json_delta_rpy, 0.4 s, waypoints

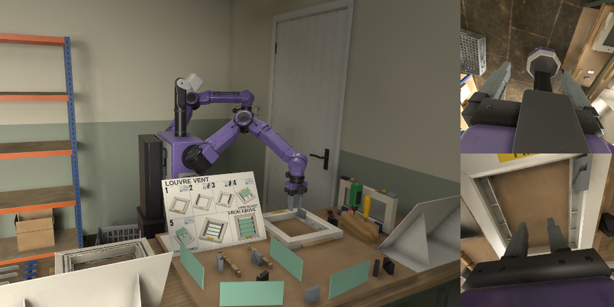R 449 -495 125, 1 0 -100, 100 5 1, 36. L 523 181 371, 0 0 -100, 0 -100 0, 94. Base. Camera -461 -1753 708, 41 89 -22, 91 -41 3

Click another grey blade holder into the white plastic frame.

{"right": {"position": {"x": -153.6, "y": -108.5, "z": 8.0}, "rotation": {"roll": -0.3, "pitch": 0.3, "yaw": 1.0}}, "left": {"position": {"x": -0.1, "y": 0.1, "z": -0.1}, "rotation": {"roll": 0.0, "pitch": -0.1, "yaw": 0.0}}}
